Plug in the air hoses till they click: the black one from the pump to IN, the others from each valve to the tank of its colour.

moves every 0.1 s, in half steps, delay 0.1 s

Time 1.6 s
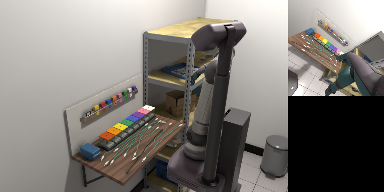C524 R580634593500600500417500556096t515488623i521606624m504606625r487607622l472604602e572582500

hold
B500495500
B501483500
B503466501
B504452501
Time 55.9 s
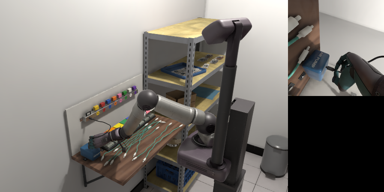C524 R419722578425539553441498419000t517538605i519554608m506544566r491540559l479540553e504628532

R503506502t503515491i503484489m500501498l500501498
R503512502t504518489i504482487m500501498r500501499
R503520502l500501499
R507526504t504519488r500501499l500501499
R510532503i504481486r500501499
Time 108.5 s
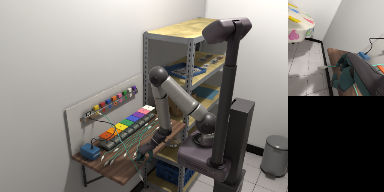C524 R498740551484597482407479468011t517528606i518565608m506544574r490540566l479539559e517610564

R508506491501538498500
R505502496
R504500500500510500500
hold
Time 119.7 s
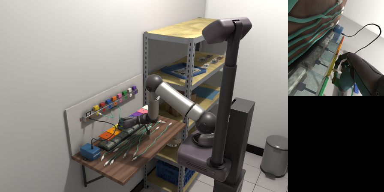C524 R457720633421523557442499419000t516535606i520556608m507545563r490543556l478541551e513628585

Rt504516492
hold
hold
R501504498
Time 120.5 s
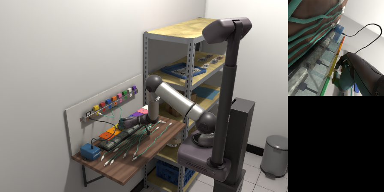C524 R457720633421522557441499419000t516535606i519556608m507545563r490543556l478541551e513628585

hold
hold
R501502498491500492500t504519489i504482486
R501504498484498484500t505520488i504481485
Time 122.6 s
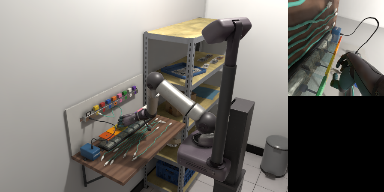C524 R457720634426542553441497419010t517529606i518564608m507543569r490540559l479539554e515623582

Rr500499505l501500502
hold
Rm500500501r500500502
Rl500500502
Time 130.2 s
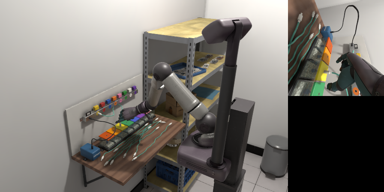C524 R463711629449571548422486439051t515502624i515592626m506543574r490540566l479539559e524606572

R519420487466494463500
R519412486476482461500
R519408486487476463500
R519408486492474466500
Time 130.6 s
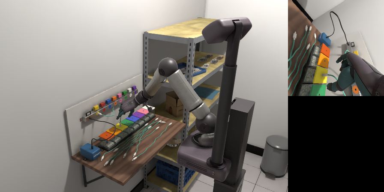C524 R466701626464588532419488442051t515502624i515592626m506543574r490540566l479539559e531599568

R517416486
R516428488499488486500
R512450491
hold
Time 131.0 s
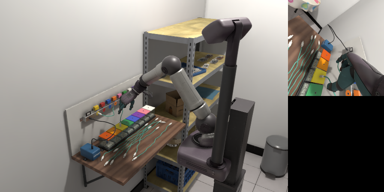C524 R468688623474593526425498434051t515502624i515592626m506543574r490540566l479539559e534595564

hold
hold
hold
R522500480t500502499i500497498
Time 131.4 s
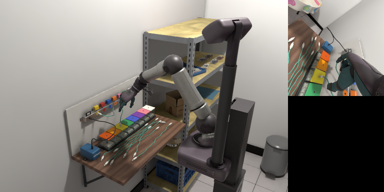C524 R469685623475593526426499433051t515502624i515592626m506543574r490540566l479539559e536594562

R544502458497500501500t501508494i500489485
R571504434491504500500t501512486i501488482
R590504417482508499500t501511484i501490486
R600508407470512497500t500510488i501490495
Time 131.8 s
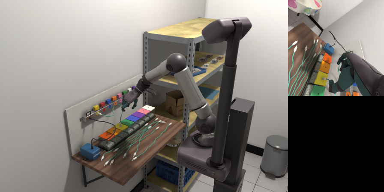C524 R475686617475594524425497433034t516513615i516579610m506543574r490540566l479539559e539591560

R602514404459516495500t501511494i501489499
R594528401452520491500t501509498i501495500
R585546401449524490500t501508500i501495500
R564570405450526488500t500500499i501496498m500500499r500500499e487506502
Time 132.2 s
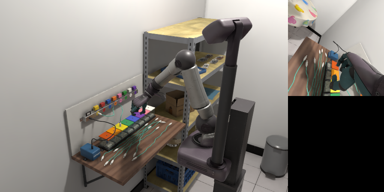C524 R490688602479597507420487442017t517524606i517569608m506543574r490540566l479539559e549586556

R544590410452528487500t499498500i500497500m500501500r501500500
R519608421454532484500t500501500m500501500r500499500
R500622431458536481500m500500501r500500501
R487630442459542479500t500502499i500498499r499500500
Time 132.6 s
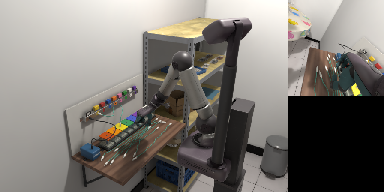C524 R497702588485598485411480459015t517526607i517566608m506544574r490540566l479539559e545588557

R476632450462546478500t501508497i502491496m500500498r500501498l500500498
R466630458464550478500t500501500i500499500m500500499r500500499l500499500
R457624467467552477500i499502501m500500501r500500501l500500501
R448608482469556478500i499505502m500500501r500500501
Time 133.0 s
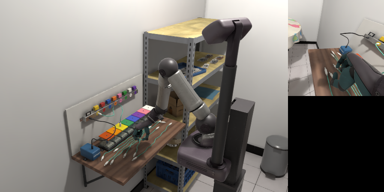C524 R493722579491594468402485485008t517530605i518562607m506544573r490540565l479539559e530598564

R442588497471558479500m500500501
R434564516476552482500e449554508
R430544527482544487500
R430530532489528491500
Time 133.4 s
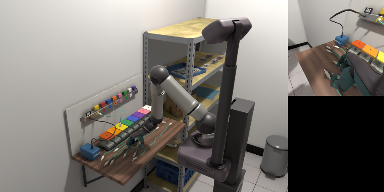C524 R484735578491590457401497514012t517528606i518566608m506544574r490540566l479539560e519609567

R438520532
R458512522
hold
R493500505
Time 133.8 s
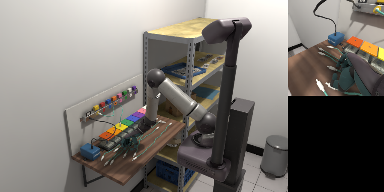C524 R474738583489588454403500523012t517528606i518566608m506544574r490540566l479539560e515614568

hold
hold
R489518491500502500500
R478536483
R475550479
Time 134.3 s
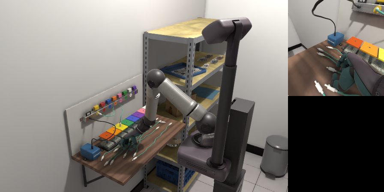C524 R473739583489588454403500524012t517528606i518566608m506544574r490540566l479539560e514615568

R482550483
R491538488
hold
hold
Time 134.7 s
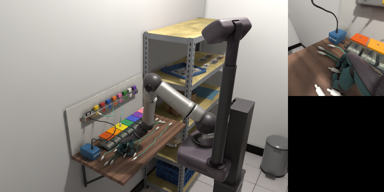C524 R470746580489588454403500524012t517528606i518566608m506544574r490540566l479539560e510621569

hold
R501504498500500500500
Rt500501500
hold
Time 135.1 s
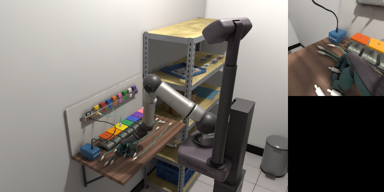C524 R470747580488588455403500525012t517528606i518565607m506544574r490540566l479539560e510621569

Rt500505501i500496501
Rt500505500
Rt500504500i500495500
R504506497t500502500i501494500
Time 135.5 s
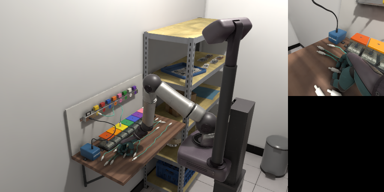C524 R469747580488588455403499525007t518531607i518563608m506544574r490540566l479539560e510621569

Rt500502500
Ri501494499
Rt500497500i501494499
Rt500498500i500499499
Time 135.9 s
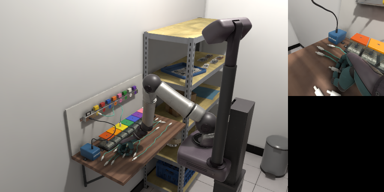C524 R469747580487588455403499525003t518534606i518560609m506544574r490540566l479539560e510621569

Rt500505497i501494496m500500498r500500499l500500499
Rt501513494i502488493m500500497r500500497l500500497
Rt502516492i503484491m500500497l501500497
Rm500500497r500500497
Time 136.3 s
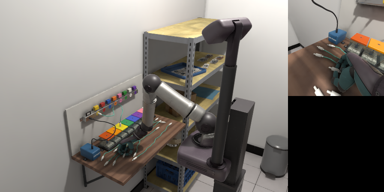C524 R469747580487588455403499525000t518536605i519557607m506544573r490540565l479539559e510621569

Rt502514492m500500497r500500497l501501498
Rt502515492i503485491m500500497l500500498
Ri503484491m500500497r500500497l500500498
Rm500500497r500500497l500500498
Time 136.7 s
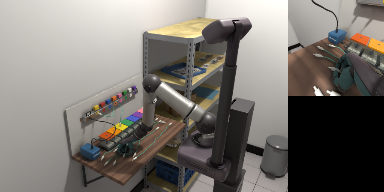C524 R469747580487588455403499525000t518536605i519557607m506544569r490540561l479540556e510621569

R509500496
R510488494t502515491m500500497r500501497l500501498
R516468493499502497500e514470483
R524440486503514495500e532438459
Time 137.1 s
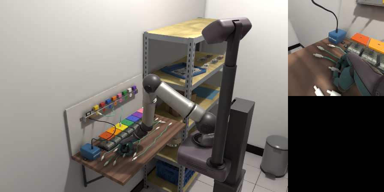C524 R469746580488588455403499525000t518536606i519557608m506544566r490540558l479540553e510621569

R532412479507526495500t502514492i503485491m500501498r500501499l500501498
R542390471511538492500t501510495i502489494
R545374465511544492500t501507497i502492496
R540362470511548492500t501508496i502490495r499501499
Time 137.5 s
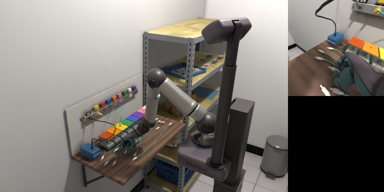C524 R473736578486590459406501534000t518536606i518557608m506545563r490541557l478542551e517609561

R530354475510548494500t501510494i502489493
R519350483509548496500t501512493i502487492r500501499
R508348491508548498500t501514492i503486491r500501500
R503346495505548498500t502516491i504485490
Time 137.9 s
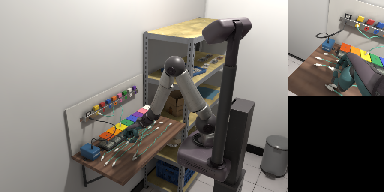C524 R477715574479593469418501557000t518536606i518557608m506545563r490542556l478542551e540590548

R499346497504548500500t502516490i503484489
R497346496502546501500
R497348496499546502500
R495348497496544503500
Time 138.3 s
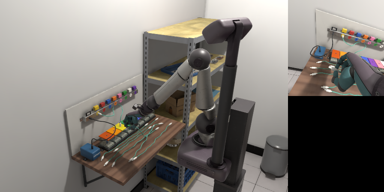C524 R477692574473594478434499575000t518536606i519556608m506545563r490543556l478542551e567581543

R495348502495544504500
R494346503494544503500
R495346502491542504500
R495346502488542505500
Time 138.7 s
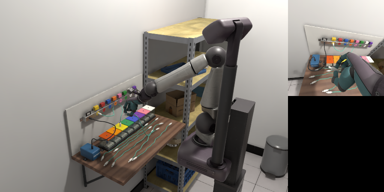C524 R475669574466592482453500588000t518536606i520556608m506545563r490543556l478542551e584580547

R495348502485540506500
R495348502483538506500
R496350503479538504500
R496348503476536505500
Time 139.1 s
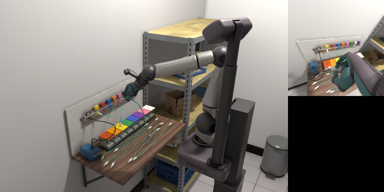C524 R474646574460590484473505596000t518536606i520556608m506545563r490543556l478542551e591580550

R494350503473536503500
R487354511470534504500
R478372522469534503500
R470438541467534502500
